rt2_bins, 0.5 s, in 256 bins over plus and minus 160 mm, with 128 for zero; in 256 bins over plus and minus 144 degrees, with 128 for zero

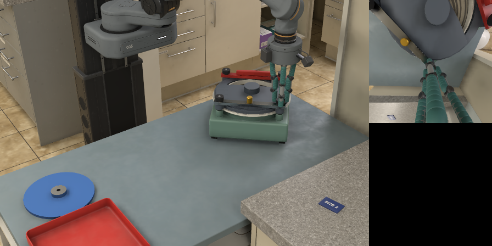R 651 233 148, 0 0 -100, -76 65 0, 26. Base. Camera 1741 -803 993, -72 45 -53, 55 84 -3

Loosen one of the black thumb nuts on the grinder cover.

0 128 128 128 128 128 185 213 128 128 128
